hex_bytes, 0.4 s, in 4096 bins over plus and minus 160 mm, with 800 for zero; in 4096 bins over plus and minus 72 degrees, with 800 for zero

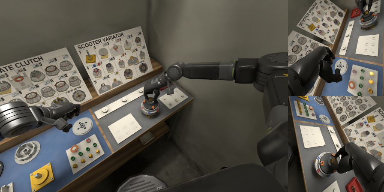R 37 546 440, 0 100 0, -98 0 20, 8, tips 16 30 124, 16 61 126, 7 45 63, -10 43 56, -22 42 51. L -293 484 264, 0 100 0, -19 0 -98, 23, tips 16 -21 106, 17 -73 107, 6 -44 74, -10 -40 66, -21 -39 59. Base. Head -15 50. Camera 666, 0 77 64, 100 0 0

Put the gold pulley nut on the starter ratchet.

800800800800800800DCC7F77418287ED8B4829800800800800800800800800800800800800800800800C30800800800800800800800800800800800800800800800800800800800800
